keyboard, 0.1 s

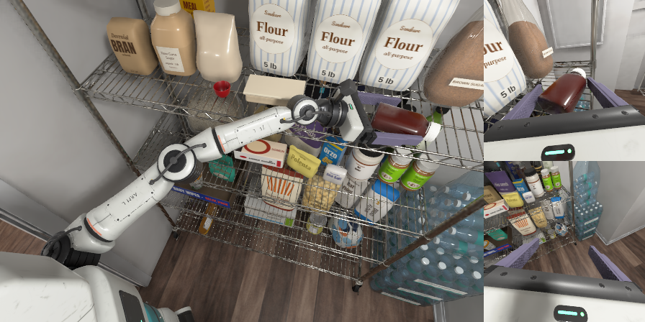R 184 692 -116, 42 66 63, 67 24 -70, 128. L 367 478 447, 98 22 4, 4 0 -100, 116. Camera 1782, -4 81 58, 100 5 0

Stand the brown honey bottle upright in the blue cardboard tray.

L> x3
